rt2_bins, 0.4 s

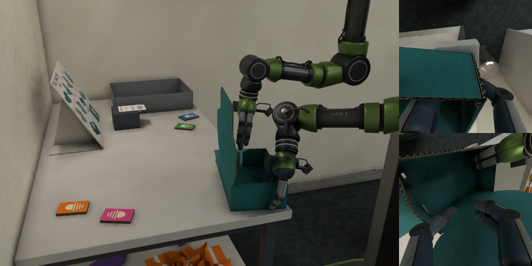R 472 -150 922, 35 58 -74, 20 72 66, 30, tips 0 -24 145, 12 23 146, -12 23 147. L 459 36 819, 26 1 -97, 18 98 6, 3, tips 0 14 146, 12 -5 142, -12 -6 143. Base. Camera 890 810 1375, -26 -89 -38, -96 28 0

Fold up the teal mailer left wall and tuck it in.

0 155 196 109 194 120 132 195 128 128 128 128 128 128 128 128 128 128 128 128 128 128 128 255 128 128 128 128 128 128 128 128 128 128 128 128
